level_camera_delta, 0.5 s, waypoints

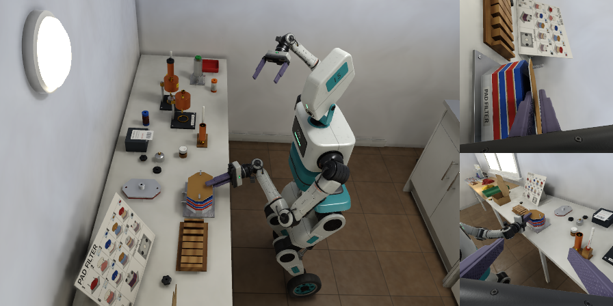R 270 1163 1844, -45 50 -74, -72 28 63, 128. L 3 1444 1329, -89 14 -43, -15 -99 -1, 13. Base. Camera 1553, 5 68 73, 100 -7 0

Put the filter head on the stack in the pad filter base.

R500500500 L544493513500504495501 B500500500
